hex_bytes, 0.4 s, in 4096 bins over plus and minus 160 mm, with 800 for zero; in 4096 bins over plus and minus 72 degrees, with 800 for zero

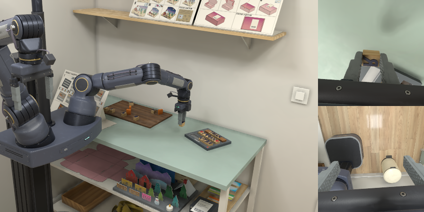R -364 392 1018, 0 100 0, -51 0 -86, 110. L 168 810 1868, -1 100 0, 55 0 84, 29. Base. Camera 892, 2 36 93, 100 -5 0

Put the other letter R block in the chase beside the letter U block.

8008008008008008000003647DA8537FB7FDA03CEF800800800
